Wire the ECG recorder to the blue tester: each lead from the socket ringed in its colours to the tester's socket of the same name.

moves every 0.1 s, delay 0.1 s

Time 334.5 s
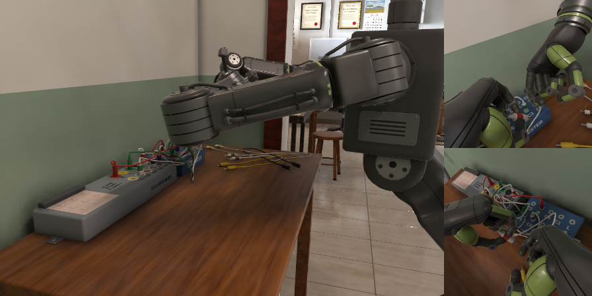C513 R506542531535570438409540493013t517527606i518567608m506544574r490540566l478539560e585511578 L491543524500587550573534441002t518467608i518446610m507454565r490457555l478458550e489519411

R551482518528506512500 L465492533475504508500t501485491i504518487e503460556
R551483517528506512500 L464498533477504508500t501483489i504520485
R549484516526506511500 L465506530479503507500t501481488i505521483
R544485514524505510500 L469513527483503506500t502479486i506523481
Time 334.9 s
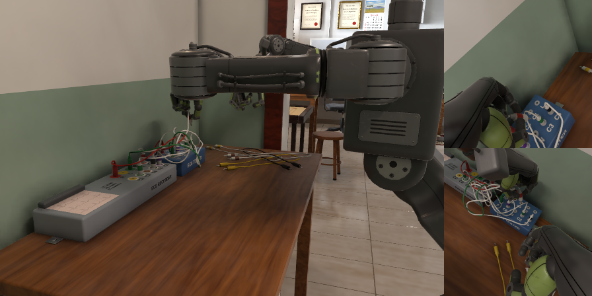C513 R526535542514594470403520516013t517527606i518567608m506544574r490540566l478539560e610501587 L476541537492598516566517427002t518467608i519446610m506454564r490457556l478458550e490503434

R535488510520504508500 L475519521487502505500i505523481
R524492506513502505500 L483523513492501503500
R513496503507501502500 L490523507496500502500
R505498500 L495522502498500502500
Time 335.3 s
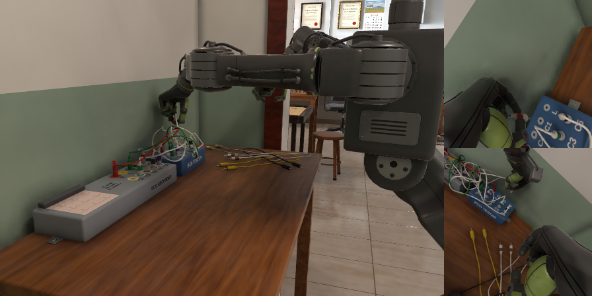C513 R541531548500600497403501526013t517527606i518567608m506544574r490540566l478539560e626498587 L465549546487599496563505423002t519467608i519446610m506455563r490457556l478458550e497503452

R501498498501500500500 L499518500
L500512498
L501506498
hold
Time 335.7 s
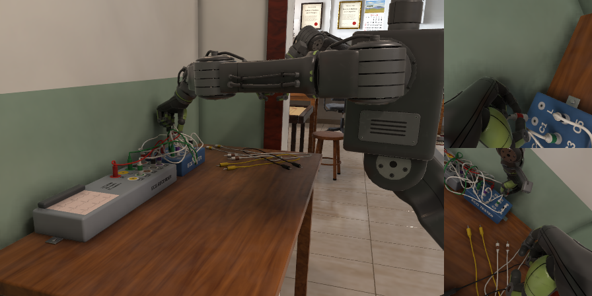C513 R542530549499600500403499526013t517527606i518567608m506544574r490540566l478539560e627498587 L463557547485599494563505423002t519467608i519446610m506455563r490457556l478458550e499507454

hold
L500499499
hold
hold
hold
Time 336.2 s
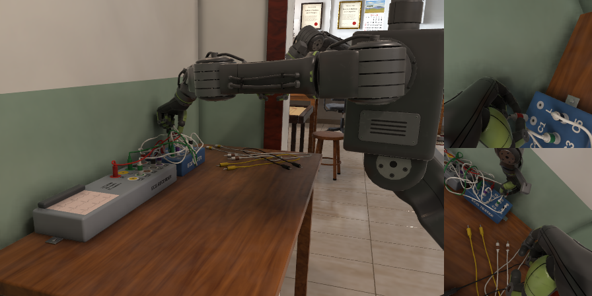C513 R542530549500600500403500526013t517527606i518567608m506544574r490540566l478539560e627498587 L463557547485599494563505423002t519467608i519446610m506455563r490457556l478458550e499507454

hold
R500499498
L500498498
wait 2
L501499498
hold
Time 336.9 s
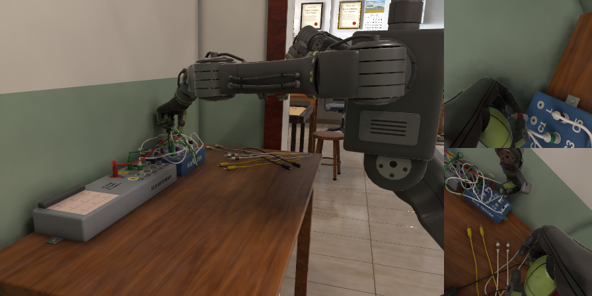C513 R542531549500600500403500526013t517527606i518567608m506544574r490540566l478539560e627498587 L463557547485599494563505423002t519467608i519446610m506455563r490457556l478458550e499507454

hold
hold
L499501499498500501500
L499503500496500502500
L499506500494500503500
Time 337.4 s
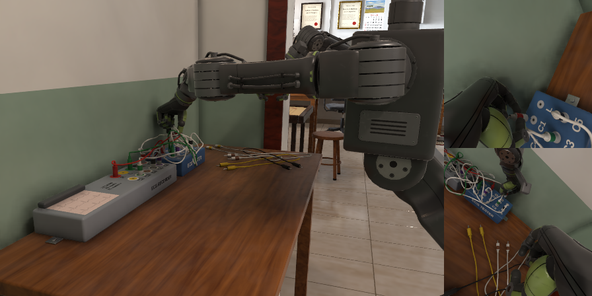C513 R542530548500600500403500526013t517527606i518567608m506544574r490540566l478539560e627498587 L463558546484599493563504423002t519467608i519446610m506455563r490457556l478458550e499507455

L499507500494500503500
L500507499496500502500
L500506499
L500504499
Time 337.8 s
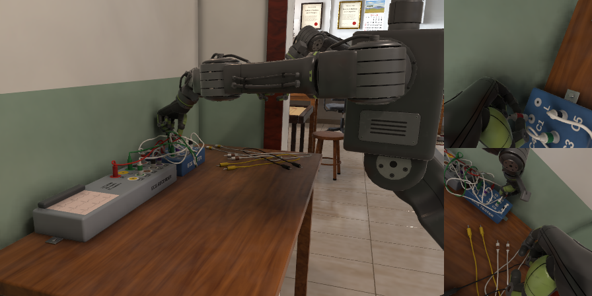C513 R542531549500600500403500526013t517527606i518567608m506544574r490540566l478539560e627498587 L462561547481597485563500422002t519467608i519446610m506455563r490457556l478458550e502508459

L500503499e502499502
hold
hold
hold
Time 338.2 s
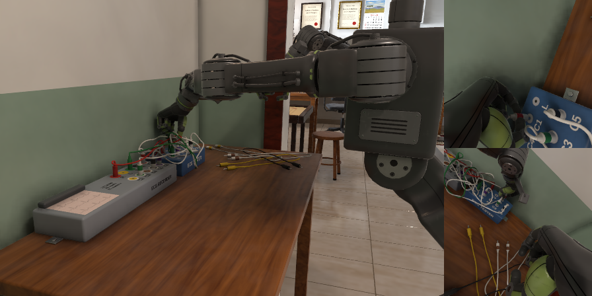C513 R542530548499600500403499526013t517527606i518567608m506544574r490540566l478539560e627497587 L462562547481597485563501422002t519467608i519446610m506455563r490457556l478458550e502508459

hold
L501501498
L501504498
L501507498
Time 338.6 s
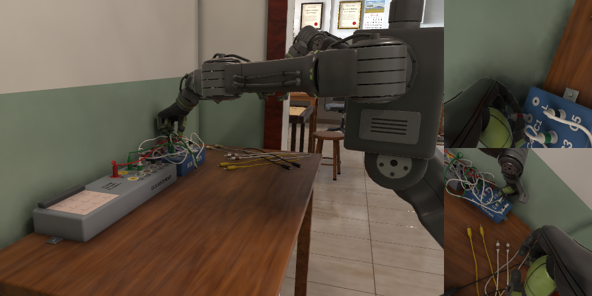C513 R542531549500600500403500526013t517527606i518567608m506544574r490540566l478539560e627497587 L462562547481597485563501422002t519467608i519446610m506455563r490457556l478458550e502508459

L501509498
L501509498
L501511498
L501513498
